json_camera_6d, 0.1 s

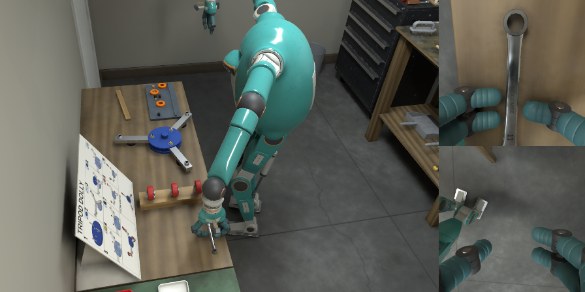R -51 -598 2163, -5 75 66, -35 -63 69, 40, tips 0 -29 145, 12 28 146, -12 28 146. L -31 305 1454, -6 74 67, -98 9 -19, 18, tips 0 18 129, 12 -17 130, -12 -17 130. Base. Camera 1187, 5 -75 -66
{"right": {"position": [-0.051, -0.598, 2.163], "rotation": [-0.934, 0.196, -0.298, -0.353, -0.627, 0.694], "gripper": 0.040, "thumb": [0.000, -0.029, 0.145], "index": [0.012, 0.028, 0.146], "middle": [-0.012, 0.028, 0.146]}, "left": {"position": [-0.031, 0.305, 1.454], "rotation": [0.201, 0.664, -0.721, -0.978, 0.094, -0.187], "gripper": 0.018, "thumb": [0.000, 0.018, 0.129], "index": [0.012, -0.017, 0.130], "middle": [-0.012, -0.017, 0.130]}, "base": [0.000, 0.000, 0.000]}

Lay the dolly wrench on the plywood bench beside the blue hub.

{"right": {"position": [-0.051, -0.598, 2.163], "rotation": [-0.934, 0.196, -0.298, -0.353, -0.628, 0.694], "gripper": 0.039, "thumb": [0.000, -0.029, 0.145], "index": [0.012, 0.027, 0.146], "middle": [-0.012, 0.028, 0.146]}, "left": {"position": [-0.031, 0.306, 1.454], "rotation": [0.201, 0.664, -0.720, -0.978, 0.094, -0.187], "gripper": 0.009, "thumb": [0.000, 0.013, 0.129], "index": [0.012, -0.012, 0.130], "middle": [-0.012, -0.012, 0.130]}, "base": [0.000, 0.000, 0.000]}
